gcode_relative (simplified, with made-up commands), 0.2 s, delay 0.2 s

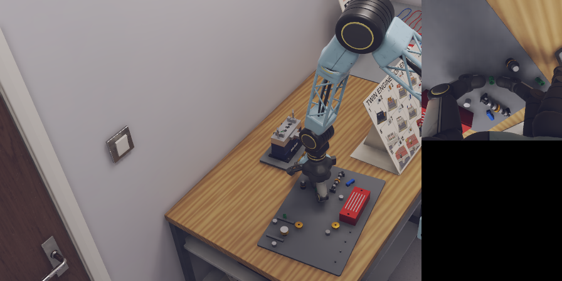R 589 86 16, 6 -5 -100, 79 -61 8, 19, tips 0 -24 158, 30 124 157, 0 18 160, -30 125 157. Camera -174 1180 1424, 58 -50 -65, -73 -66 -14

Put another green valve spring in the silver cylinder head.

G91 G1 X0.0 Y0.0 Z0.0 A0.0 B0.0 C0.0 S5.5
M100 (thumb) 0.0 2.9 0.3
M100 (middle) 0.0 -3.0 0.0
